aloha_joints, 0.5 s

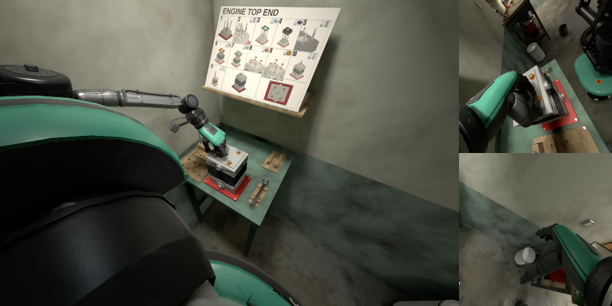R joints 18 73 28 112 77 -103 14, 378 -440 493, 0 0 -100, 100 0 0, 96, tips 15 -12 123, 21 106 124, 4 106 125, -13 107 122, -28 104 102. L joints 47 95 -70 102 129 -57 -86, 340 395 187, 1 0 -100, -27 96 0, 2, tips 18 -34 106, 18 -58 108, 6 -44 71, -10 -40 63, -21 -39 57. Torso joints 406. Base. Head 43 45. Camera 64 55 641, 51 48 -71, 68 -73 -1
[0.827, 1.656, -1.216, 1.784, 2.254, -1.001, -1.499, 0.02, 0.018, -0.034, 0.106, 0.018, -0.058, 0.108, 0.006, -0.044, 0.071, -0.010, -0.040, 0.063, -0.021, -0.039, 0.057, 0.317, 1.267, 0.489, 1.962, 1.352, -1.800, 0.242, 1.00, 0.015, -0.012, 0.123, 0.021, 0.106, 0.124, 0.004, 0.106, 0.125, -0.013, 0.107, 0.122, -0.028, 0.104, 0.102, 0.406, 0.000, 0.000, 0.000, 0.751, 0.784]

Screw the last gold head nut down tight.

[0.855, 1.509, -1.164, 1.645, 2.176, -1.315, -1.765, 0.00, 0.018, -0.039, 0.103, 0.019, -0.051, 0.105, 0.006, -0.044, 0.065, -0.010, -0.041, 0.058, -0.021, -0.039, 0.053, 0.318, 1.268, 0.486, 1.962, 1.353, -1.799, 0.244, 1.00, 0.015, -0.012, 0.123, 0.021, 0.106, 0.124, 0.004, 0.106, 0.125, -0.013, 0.107, 0.122, -0.028, 0.104, 0.102, 0.406, 0.000, 0.000, 0.000, 0.751, 0.784]
